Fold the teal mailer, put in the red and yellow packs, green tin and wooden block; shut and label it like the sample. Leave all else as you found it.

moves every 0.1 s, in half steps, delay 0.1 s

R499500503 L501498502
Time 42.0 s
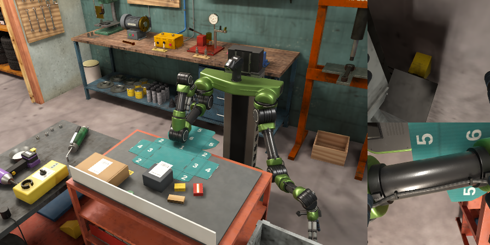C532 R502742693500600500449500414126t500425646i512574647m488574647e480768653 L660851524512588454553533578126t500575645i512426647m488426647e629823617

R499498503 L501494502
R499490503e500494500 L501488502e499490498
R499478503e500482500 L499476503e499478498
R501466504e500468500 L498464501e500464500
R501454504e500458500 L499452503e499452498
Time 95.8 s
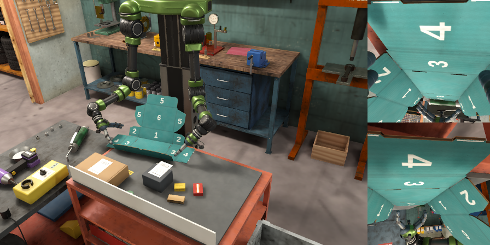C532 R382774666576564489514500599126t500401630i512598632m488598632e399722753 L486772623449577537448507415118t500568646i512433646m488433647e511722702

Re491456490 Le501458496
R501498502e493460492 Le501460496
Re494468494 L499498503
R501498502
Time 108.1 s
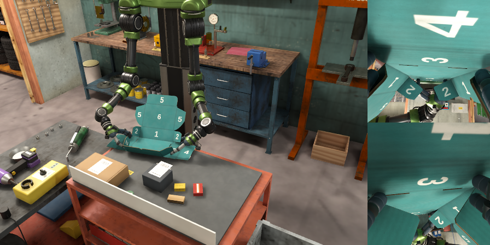C532 R398779655575567496511493599096t500442645i512557647m488555647e398712745 L478775629429564529461498408114t500564648i512432647m488434648e510715710

Ri500491501 Lt500503499i500502500m500499499
Rt500501500 Lt500503499i500501500
Lt500503499m500499500
Ri500490501 Li500499500
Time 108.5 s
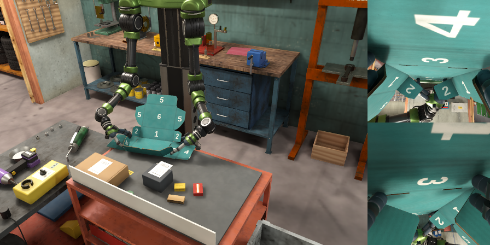C532 R398779655575567496512493599096t500442646i512556647m488555647e398712745 L478774629428563529461498408118t500567647i512432647m488432647e510715710

Rt500502500i500490500 L498500501t500502499
hold
Li500501500m500501500
Rt500502501 Lm500500499
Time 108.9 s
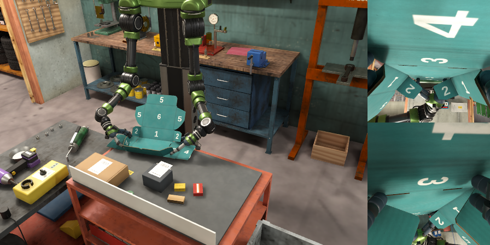C532 R398779655575566496511493599096t500442645i512556646m488555647e398712745 L478774629428563529461498408122t500570646i512431647m488431647e510715710

Ri500490501 Lm500499500
Rt500503501 L496496501i500499500m500500501
L492494502499502503500t500501500m500499500
L489492504i500499500
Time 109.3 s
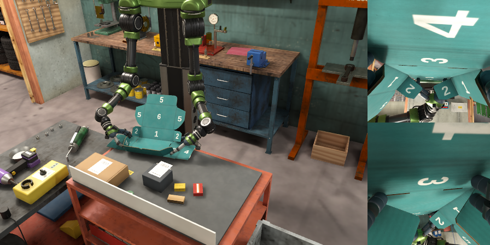C532 R398779655575567496511493599095t500443645i512555646m488555647e398712745 L477774629428563529461498408123t500570646i512431647m488430647e509715710

L487494506501502504500t500497501i500502501m500502501
L485494507501500504500t500492502i500506502m500505502
L485496507t500486503i500511502m500510503
Rt500503501 L485496507t500479504i500517504m500516504
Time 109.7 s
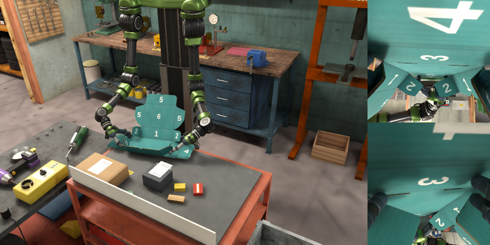C532 R398779655575567496511493599095t500443645i512555646m488555647e398712745 L476773629427562530460497408120t500568646i512431647m488431647e509715710

L485496507501500502500t500479503i500517503m500519504
L485494507501500504500t500481501i500514501m500517502
L479494507500500506500t500486500i500510500m500513501
Ri500491502 L466496511499500509500t500492498i500506499m500509499
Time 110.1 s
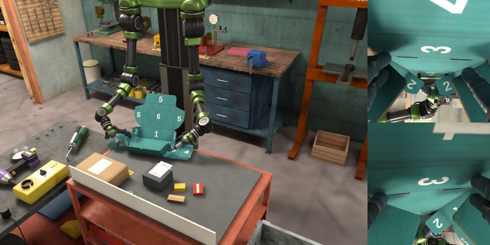C532 R398779655575566496512493599095t500443645i512555646m488555647e398712745 L473772630426561530460497408081t500546649i512451650m488446650e509715711

Rt500504501 L455498516499502509500t500495498i500505498m500508498
L449502518t500503498i500498498m500503498
L450502520t500506499i500496499m500500499
Ri500491501 L449504518t500511499i500491499m500495499
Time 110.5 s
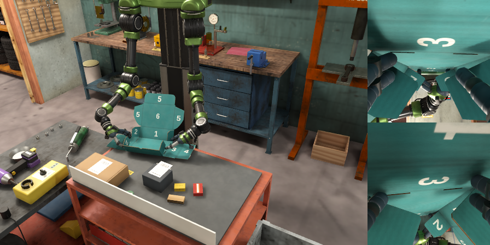C532 R398779654575567496511493599095t500443646i512555647m488555647e398712745 L467772632424558530460495409071t500542647i512455648m488452648e509715713

L451506518502498499500t500511499i500494499m500495499
L450510516506494498500t500518498i500486498m500487498
L452514513508492498500t500513498i500492498m500490498
L452516513508490498500t500520498i500486499m500482498
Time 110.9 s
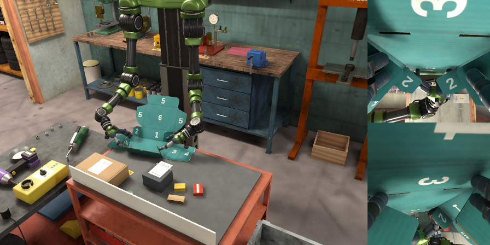C532 R398779654575567496511493599095t500443646i512555647m488555647e398712745 L459773635424558530461497408095t500556646i512444647m488444647e508715716

L464512507508494498500t500512498i500494499m500492499
L492504501504502499500t500515498i500488500m500491500
L524494488502508499500t500508499i500493500m500499501
Ri500492500 L550488480500510500500t500505499i500493499
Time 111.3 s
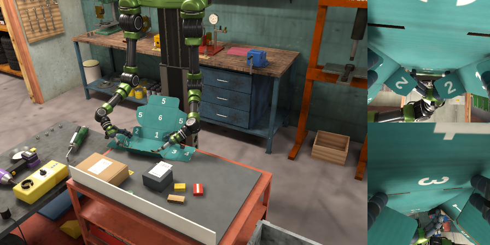C532 R398779654575566496511493599095t500443646i512555647m488555647e398712745 L455775636424557531463501407123t500572644i512434647m488432646e508715717

L567484472t500495502i500502500m500504501
L579482471t500484504i500510502m500510502
L573484472t500475505i500518503m500516503
L551490484t500474504i500519503m500518503
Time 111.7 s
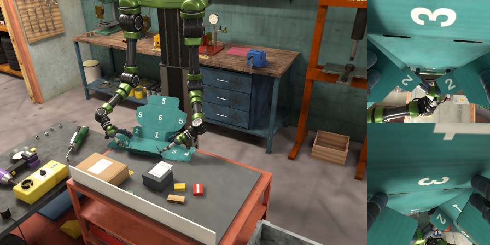C532 R398779654575566496512493599095t500443646i512555646m488555647e398712745 L465772632425557533459500409112t500566647i512436648m488437648e508715712

Lt500481501i500515501m500514501
Rt500504500 Lt500513496i500489497m500490497
Lt500519496i500485497
hold
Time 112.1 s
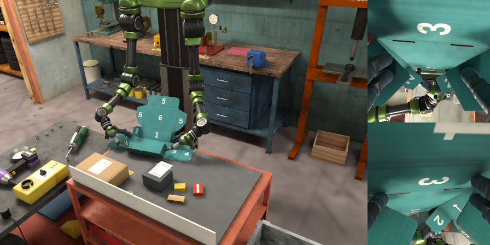C532 R398779654575566496512493599095t500443645i512555646m488555647e398712745 L470771630425557534459501409090t500553648i512446649m488446649e509715710

Ri500492501
Rt500504501
R500500500500500500500
hold
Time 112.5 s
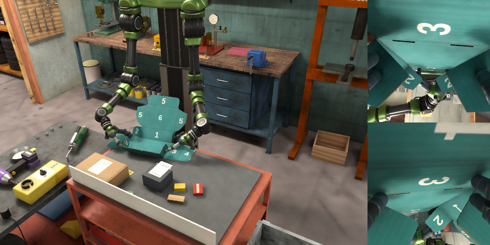C532 R398779654575566496511493599095t500443645i512555646m488555647e398712745 L470771630425557534459501409113t500565646i512436647m488436647e509715710

hold
R501500502i500493501
hold
Rt500501501i500496501
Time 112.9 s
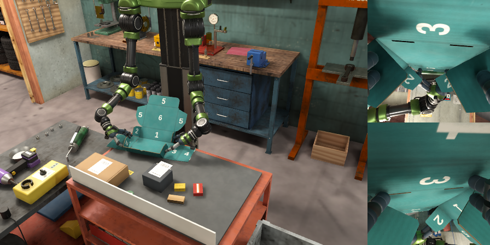C532 R398779654575566497511493599090t500446646i512552647m488555647e398712745 L470772630425557534459501409113t500565645i512436647m488435646e509715710

hold
Rt500499500i500498501 L503500501500502500500
Ri500499500 L503500501
Rt500498499i500501500
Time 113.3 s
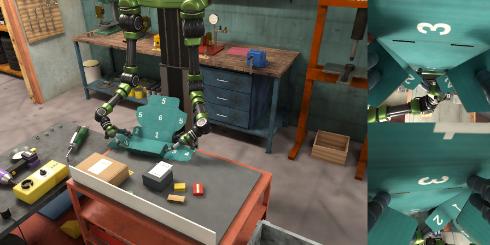C532 R398779654575566497511493599090t500446646i512551648m488555647e398712745 L470772630426557534459501409113t500566645i512436647m488435646e509715710

hold
Rt500497500i500502500
Rt500498500i500503500
hold
Ri500504500 L499488504509496516500t500508500i500492500m500492500
Ri500504499 L497468509525492545500t500517496i500483496m500483496
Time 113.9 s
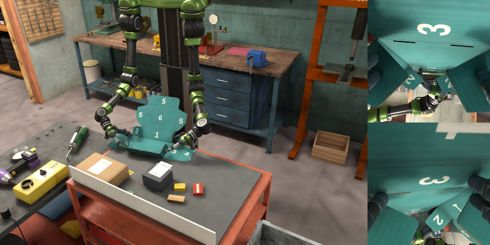C532 R398779654575566497511492599093t500444646i512552647m488555647e398712745 L470772630426557534458501409113t500566645i512435647m488435646e509715709

Ri500504499 L490454514536488566500t500507500i500493500m500493500
Rt500499499i500504499 L480448517538486574500t500509496i500491496m500491496
Ri500501500 L468452519530488562500t500513492i500487492m500487492
L455460523518492538500t500522485i500477486m500477486
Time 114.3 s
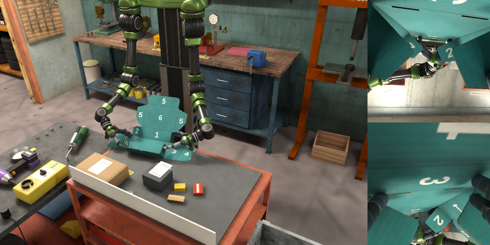C532 R398779654575566496511493599095t500443645i512556647m488555647e398712745 L467764632410524537463504407126t500579643i512423644m488423644e510715706

Ri500499500 L454478521t500522485i500477485m500478486
L468502517i500483489
R497494499 L484518509t500507495i500493494
R496486495498500501500i500499500 L495524504i500498498
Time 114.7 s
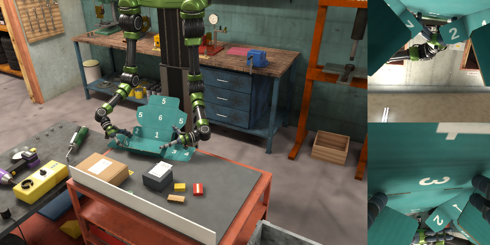C532 R398779654575566496511493599095t500443645i512556647m488555647e398712745 L461761635407511535465505406126t500602628i512397629m488400630e509715708

R492472496t500500501 L500520500t500499501i500502501m500501501
R487460506500498500500t500501501 L502516499502500499500t500494505i500504504m500505504
R485454513503494501500t500504501i500498500m500499500 L504512501t500485511i500512509m500512509
R487458512502486506500t500509500i500495500m500495500 Lt500474516i500520514m500520513
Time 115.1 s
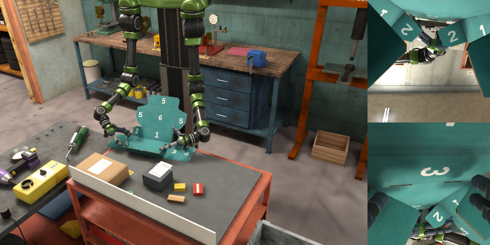C532 R397775654574567496511493599095t500443646i512556647m488555647e398712746 L461763634407511535465504406126t500601628i512397628m488401631e510715706

R492462507501482508500t500501500i500498500m500499500 L505510503t500474515i500521513m500519511
R492466501499480511500t500509500i500492500m500492500 Lt500473511i500524512m500522509
R493468498500478513500t500500499i500498500m500498500 L504510499504500499500t500485505i500518508m500513504
R493468498500478515500t500505500i500496500m500497500 L504510499t500502499i500508504m500500499
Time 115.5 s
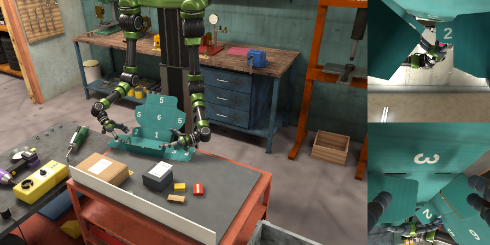C532 R395769656571570503502493600083t500450646i512550646m488550647e398712745 L462763634407511535465506406126t500572645i512414639m488424644e510714706

R495468497500478515500t500499500i500499500 L504508499500500500500t500514495i500501501m500490496
R496468499500478513500 L506508500t500520492i500496498m500485494
R496468499502478512500t500502500i500498500m500499500 L506508500500500500500t500510497i500505504m500496500
R493468498500478513500t500506500i500496500m500496500 L506510500502500499500t500510495i500502501m500497498
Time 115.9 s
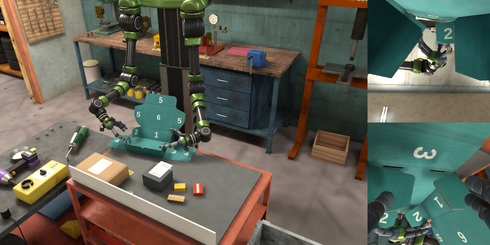C532 R394764656565575511491493599081t500451646i512549646m488549647e397712742 L462763634407511535465506407126t500582641i512413639m488416641e510714705

R495470497500478513500t500501500i500498500m500499500 L504510499504500499500t500499501m500503502
R496470499500480513500t500508500i500492500m500493500 Lt500493503i500508504m500506503
R496468499500480513500t500501500i500498500m500497500 Lt500484507i500512506m500511505
R496468499500480515500t500504500i500497500m500497500 L501510502t500478508i500518508m500517506
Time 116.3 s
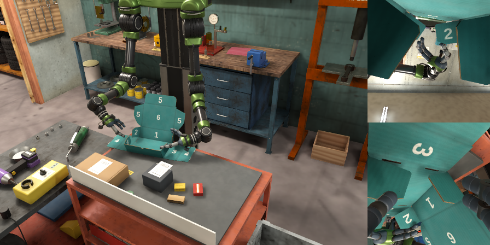C532 R393759655558580519480492598072t500456646i512544646m488545647e396711739 L463763633407510535465507407126t500581642i512415640m488419643e510714705

R498470501500478513500t500499500m500498500 L501510502504500499500t500470508i500525509m500523507
R500472500500478513500 L503508501t500478506i500525509m500519506
R502478499501482510500 L501508502502500499500t500493502i500514505m500506503
R500484500 Lt500508498i500501501m500495499
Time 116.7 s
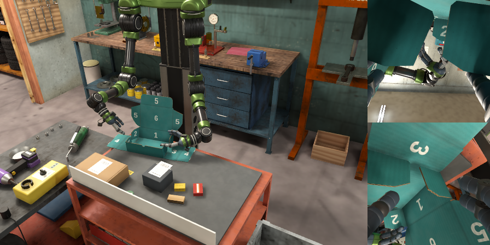C532 R392755655549583525469490595069t500457646i512543646m488543647e396710737 L463763633407510536465510407098t500553651i512436649m488441650e510714704

R501492502501494504500 Lt500514497i500493498m500489497
Lt500515497i500491498m500489497
Lt500514497i500492498m500491498
L501508504t500511496i500494498m500494498
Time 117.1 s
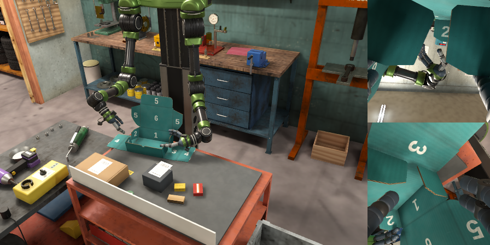C532 R392753656546584527466489593069t500456646i512543646m488543647e396709735 L463763633407510536465509407116t500564649i512431648m488431648e510714704

Lt500509496m500496498
Lt500507497i500498499m500497499
Lt500506498m500497499
Lt500505498
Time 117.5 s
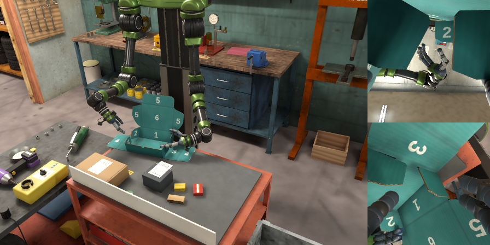C532 R392754656546584527466489593069t500456646i512543646m488543647e396709735 L463763633407510536465508407126t500572646i512425646m488426646e510714704

Li500499500
R502498499 Lt500504499
R502492499499494504500t500504500i500496500m500497500 Lt500503499i500501500
R506484498499486509500t500503500 L501510502t500499500i500505502m500503501
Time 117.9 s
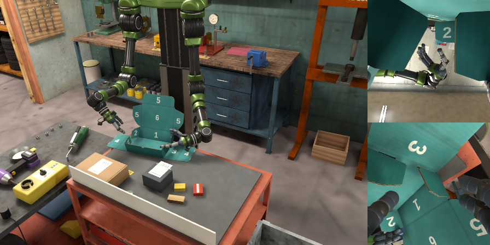C532 R392753655546584527466489593069t500456646i512543646m488543647e396709735 L464763633407510536465508407126t500574646i512423645m488425646e510714704

R508480499499482511500t500506500i500496500m500496500 L501510502503502497500t500493503i500507503m500505502
R511478501500480513500t500513498i500490499m500490499 L503510501t500484505i500513505m500512504
R513480500500478513500t500503500i500498500m500498500 Lt500472505i500523506m500521505
R515480500500478513500t500507499i500493500m500493500 L501510502504500499500t500466502i500529506m500527505
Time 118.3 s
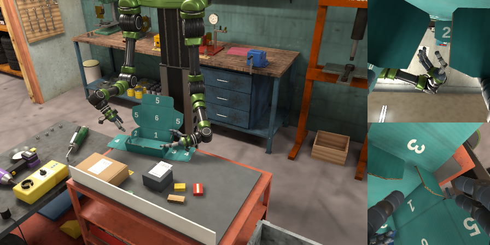C532 R393751655538587531458487590054t500465645i512536646m488536646e396709734 L464763633407510536465509407117t500564649i512429647m488432649e510714704

R515482500500478513500t500496500i500501500m500501500 L501508502t500471500i500526505m500523504
R517482501500478513500t500499500i500499500m500499500 Lt500479497i500519501m500517500
R520482502500478515500 L499504504t500488496i500513498m500511498
R524484503500478515500 L499504504499500498500t500496496i500508496m500507496
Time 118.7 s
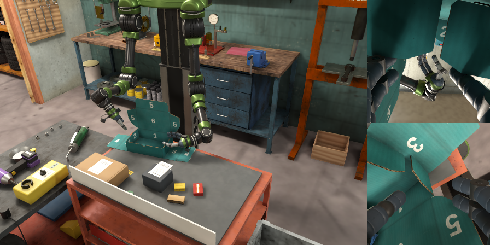C532 R395748655528589535448484584053t500465645i512535646m488535647e398708732 L464764632407510537465511407057t500531650i512455652m488458652e510714703

R526486502500480513500t500504500i500497500m500497500 L499504503t500508499i500501497m500498497
R528488502500480513500t500503500 Lt500506499i500506497m500502497
R528490502500480513500t500506499i500495499m500495499 L500504500500500500500t500515498i500498497m500494497
R530490501500478513500t500502500i500497500m500497500 Lt500508498i500504497m500501497
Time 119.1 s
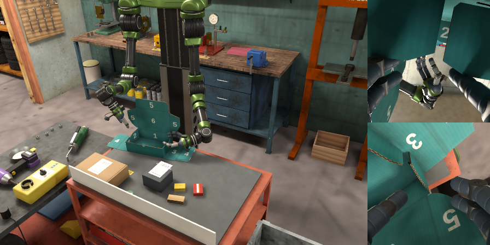C532 R399746655517591537440479578048t500467645i512532646m488533647e400708730 L464764633407510536465511407054t500532647i512459649m488462648e510714704

R532492500500478513500t500504500i500497500m500497500 L500506500t500517498i500494498m500491499
R532490500500478513500t500509498i500493499m500493499 L498508501501500497500t500510499i500499499m500499500
R532492500500478513500t500502500i500499500m500498500 Lt500520499i500489499m500490500
R532490500500478513500t500507499i500494499m500494499 Lt500513500i500495500m500498500
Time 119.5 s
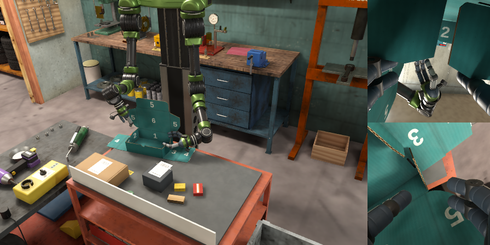C532 R404744655506592539433475570037t500474644i512527646m488528646e403708729 L464764632407510536465511407067t500542645i512458646m488457647e510714703

R532492500500480513500t500499501i500500501m500500501 Lt500519499i500488500m500492500
R532492500500480513500t500505500i500496500m500496500 L498510501504502499500t500512499i500493500m500498500
R532492500500480515500t500500501i500500501m500500501 L498512501t500511499
R532492500500478515500t500506499i500496499m500495499 L498514501t500499500i500503500m500503500
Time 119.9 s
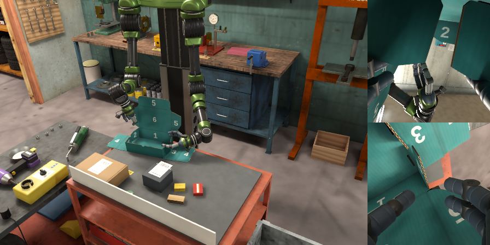C532 R409743656494592539427470562032t500476644i512525646m488525646e406708728 L464763632407510537465511407086t500553645i512448646m488452647e510714703

R532492500500478513500t500500501i500499500m500499500 L496516501505500496500t500488501i500510501m500508500
R532492500500478513500t500505499i500496499m500495499 Lt500474498i500521500m500518499
R532492500500480513500t500499501i500500501m500500501 Lt500464493i500530497m500528496
R532490502500478513500t500505499i500496500m500496500 L497512503t500470491i500528495m500526495
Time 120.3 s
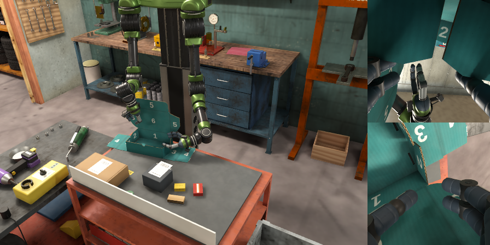C532 R413742655483591537423464553026t500479645i512523646m488522646e409707727 L463764632408511537465513407058t500536645i512459647m488463647e510714702

R533490504500478513500t500499501i500501501m500501501 L499512504t500485496i500518497m500512497
R531490505500478513500t500506499i500496499m500495499 L501512504502500499500t500501501i500510499m500500501
R532492502500480513500t500499501i500498500m500498500 Lt500511504i500504500m500492502
R530494501500480513500t500503499i500497499m500496499 L500512500t500518505i500498501m500487503
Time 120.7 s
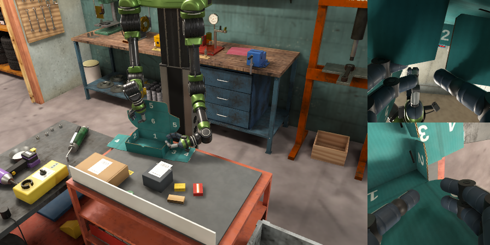C532 R418740656472590534420458543021t500482645i512521646m488520646e412707727 L463765632408510537465516408023t500515640i512470645m488479644e510714702

R521496500t500508497i500493498m500493498 L497512499t500523505i500493501m500485502
Rt500498501i500499501m500500501 Lt500525505i500492501
Lt500526504i500491501
Lt500526503i500491501
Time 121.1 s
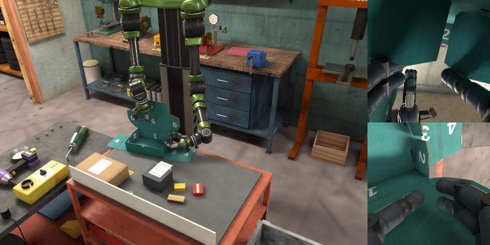C532 R421740656465588532419455537014t500485644i512517645m488516646e415707726 L464764632408510537465515408041t500524643i512467646m488464646e510714702

L498514501t500527502i500492501
Rm500501500 L498516501499500498500t500527501i500492501
L499516498t500527501
Lt500526500
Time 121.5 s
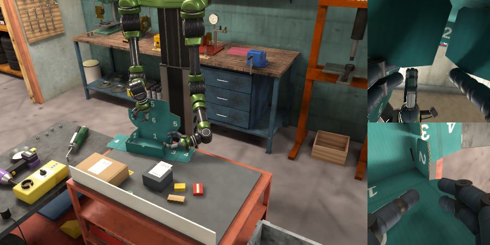C532 R421740656465588532419455537021t500480646i512519647m488519647e415707726 L463764633408509538464515408053t500533645i512462647m488463646e510714702

R498502494 Lt500526499
Lt500526499
Lt500526498i500498500
Li500499500
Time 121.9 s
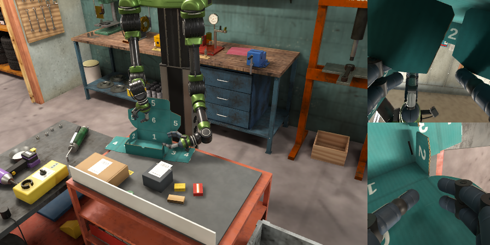C532 R421740656465588532419455537021t500480646i512519647m488519647e415707726 L463764633408509538463515408063t500540646i512459647m488463646e510714701

Lt500503500i500502500m500502500
Lt500492499i500507499m500506499
Lt500484498i500512499m500511499
Lt500485497i500514499
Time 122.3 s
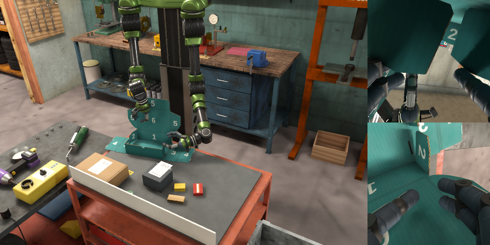C532 R421740656465588532419455537021t500480646i512519647m488519647e415707726 L463764632408510538464516408055t500535645i512461646m488466646e511714701

Lt500494499i500507500m500504500
Lt500502500i500501500m500498500
Lt500507501i500499500m500495500
Lt500508502i500497501m500494501
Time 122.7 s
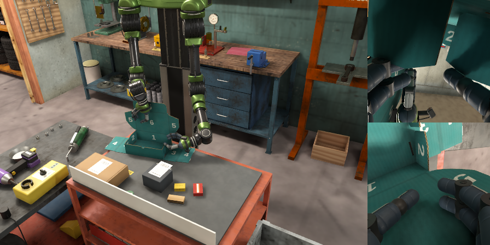C532 R421740655465588532419455537021t500480646i512519647m488519647e415707726 L464765631408510538464517408039t500526643i512470646m488471646e511714701

R500498500e501506496 Lt500508502i500495501m500495501e499508504
R500498500e502514493 L498510507t500508502i500494501m500496501e497518511
Re501524491 L498512507t500508501m500497500e497530518
R499500503e501528491 Lt500508501i500494501e498536520
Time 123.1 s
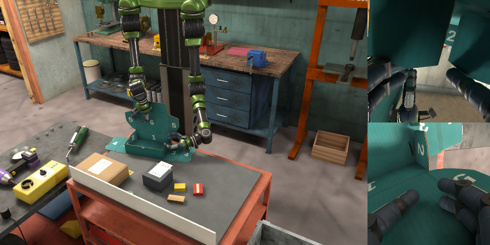C532 R421740655466588532419455537021t500480646i512519647m488519647e415707726 L463764631408510538464516408044t500529645i512470646m488466647e510715701

Re501526491 L498514507t500508501i500494501m500498500e497534518
Le498524513
R500500500 Lt500509501
hold
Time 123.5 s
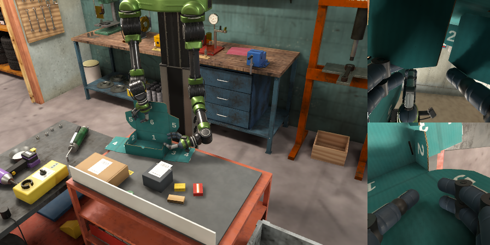C532 R421740655465588532419455537021t500480646i512519647m488519647e415711725 L463764631408510538464516408046t500529645i512469646m488464647e510720704

hold
hold
R511500543496494493500
R522502583493492483500
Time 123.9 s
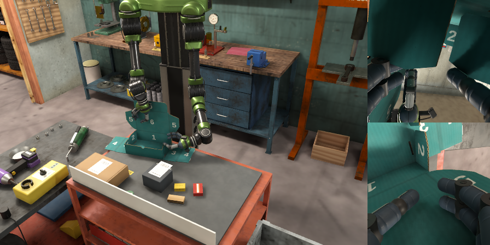C532 R421740655466588532419455537021t500480646i512519647m488519647e415712724 L463764631408510538464516408046t500530645i512468646m488464647e510720704

R531516616488492476500
R530532621489494472500 Li500496500
R525546599490498476500
R519554572493500479500
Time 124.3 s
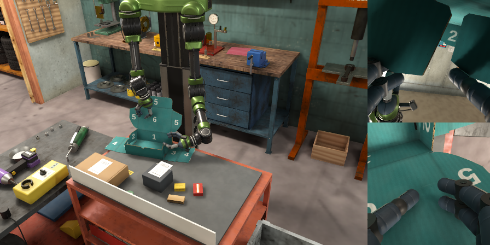C532 R426742672475594525413467536021t500480646i512519647m488518646e413718739 L463764632408510538464517408055t500532645i512456646m488464647e510720705

R514556550495500483500
R509552535496500487500m500502501
R501520508498500494500
R494482481501500504500m500501500
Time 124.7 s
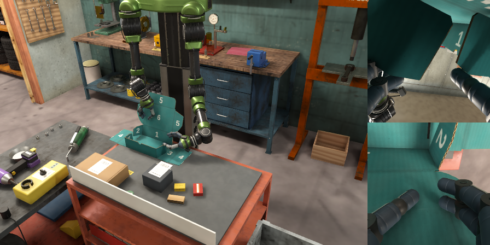C532 R429751680484596522410476537021t500480646i512519647m488519647e411721754 L464764632408510538464518408058t500534645i512454646m488464647e510720705

R489450457506500511500
R484438444505502515500
R476436417499504515500
R460442400489512512500t500497500i500503500m500502500
